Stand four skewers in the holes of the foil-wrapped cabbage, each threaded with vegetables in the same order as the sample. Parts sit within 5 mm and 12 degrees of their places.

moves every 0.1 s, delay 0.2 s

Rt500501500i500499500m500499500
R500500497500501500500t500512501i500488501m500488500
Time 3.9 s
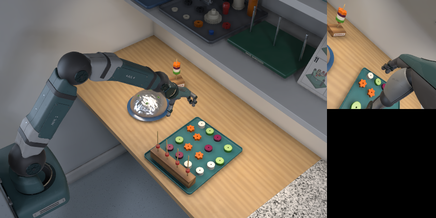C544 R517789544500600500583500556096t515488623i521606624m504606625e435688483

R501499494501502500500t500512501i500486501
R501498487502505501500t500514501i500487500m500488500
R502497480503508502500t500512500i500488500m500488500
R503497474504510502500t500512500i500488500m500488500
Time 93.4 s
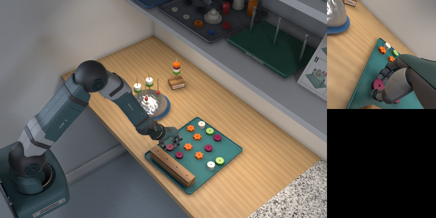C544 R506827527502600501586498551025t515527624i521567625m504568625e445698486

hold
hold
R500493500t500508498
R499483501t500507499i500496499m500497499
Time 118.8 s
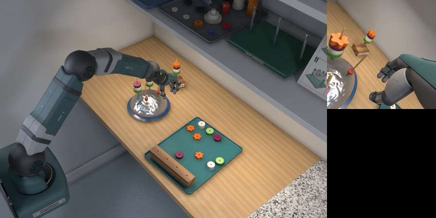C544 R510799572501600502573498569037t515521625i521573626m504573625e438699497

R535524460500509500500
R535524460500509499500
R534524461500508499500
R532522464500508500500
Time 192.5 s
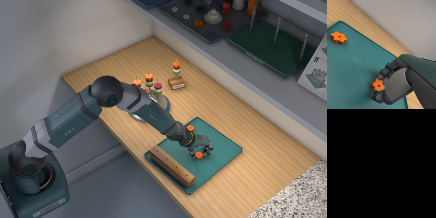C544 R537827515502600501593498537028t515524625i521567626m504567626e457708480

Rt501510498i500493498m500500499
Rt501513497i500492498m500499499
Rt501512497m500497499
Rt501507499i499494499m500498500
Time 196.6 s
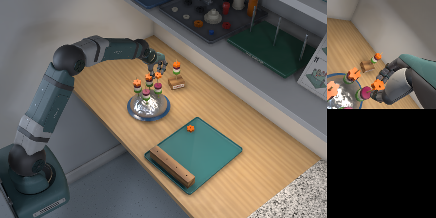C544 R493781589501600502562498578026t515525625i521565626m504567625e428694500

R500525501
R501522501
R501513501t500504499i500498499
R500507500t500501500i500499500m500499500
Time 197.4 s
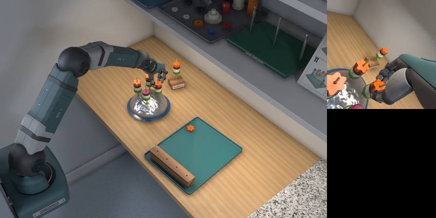C544 R494792590501600502562498578028t515524625i521566626m504568626e430698503

Rt500498500
R500499500
R500492499
R501484499t501501500
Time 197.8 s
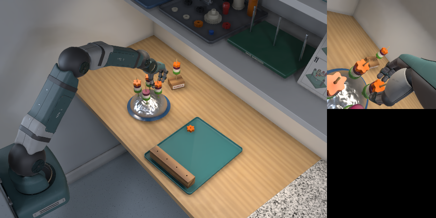C544 R494792590501600502562498578038t515520625i521573626m504573626e430698503

R504480496500501500500
R509483491500502500500
R517497484500504500500
R523513477499505500500
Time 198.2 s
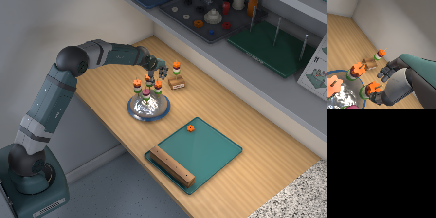C544 R495786589502600502563498578037t515521625i521573626m504573626e429695501

R528526472499506500500
R532531469500507500500
R533534468500508500500
R533534468500508500500i500499500
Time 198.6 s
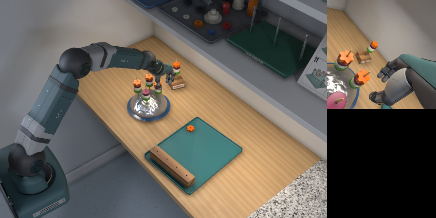C544 R505792579502600501569498573037t515521625i521573626m504573626e435697499

R533534468500508500500
R533533467500508500500
R532532468500507499500
R530530470500507499500
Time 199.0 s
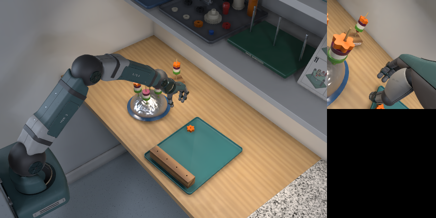C544 R518806566501600501577498564037t515521625i521573626m504573626e444704497

R523524476500505500500
R515515484500503500500
R507508492
R503503497
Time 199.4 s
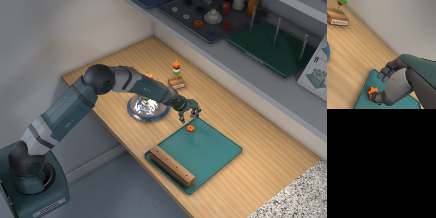C544 R529818555501600501582498557037t515521625i521572626m504573626e451711495

hold
hold
R500500499500500500500
hold
R500501500
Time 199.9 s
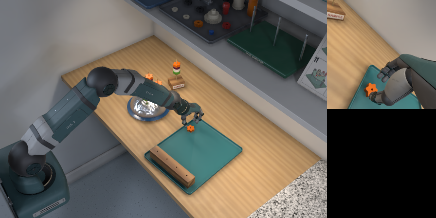C544 R530819553502600501582498557037t515521625i521572626m504573626e451711495

R500508500
R500515500
R500517500
R500514500
R499510500
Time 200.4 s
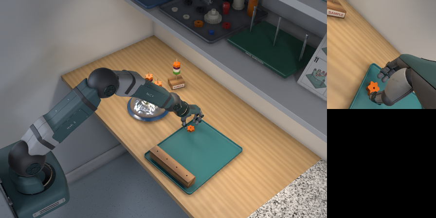C544 R530823553502600501582498557037t515521625i521572626m504573626e453714496

R500505500
hold
R500501499
Rt500506500i500494500m500494500
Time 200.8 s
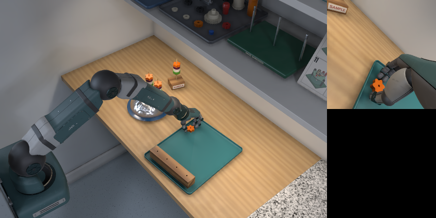C544 R530827553502600501582498557037t515521625i521572626m504573626e453716496

hold
Rt499506500i500494500m500494500
Rt500501500i500499500m500494500
Rt500504499i500497499m500499499
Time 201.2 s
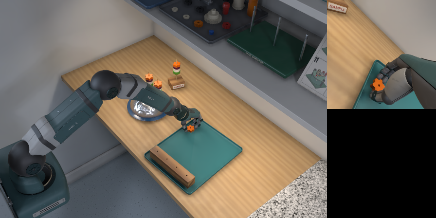C544 R530827553502600501582498557029t516524625i521568626m504568626e453716496

Rt500509498i500495499m500498499
Rt501512497i500493498m500498498
hold
Ri499493498m500496499
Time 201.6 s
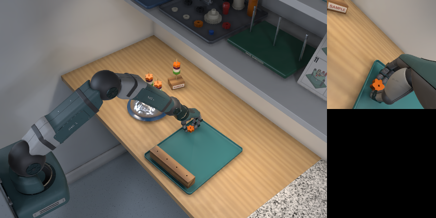C544 R530827553502600501582498557027t515525625i521567626m504567626e453716496

hold
hold
R500492500t501509498i500494499m500497499
R498482501t501508499
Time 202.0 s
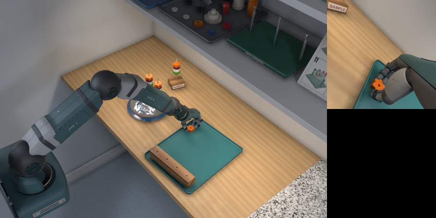C544 R530827553502600501582498557026t515526624i521567625m504567625e453716496

R490472505501499500500m500498499
R481467510500497500500t500507499i499495499
R471464515500495500500
R464462519500493500500
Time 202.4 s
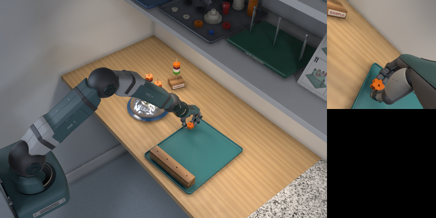C544 R527819555502600501582498558026t515525625i521567626m504567625e449708495

R460462520500493500500
R460462520500493500500t501507499
R460462521500493501500
R460462521500492501500t501506499
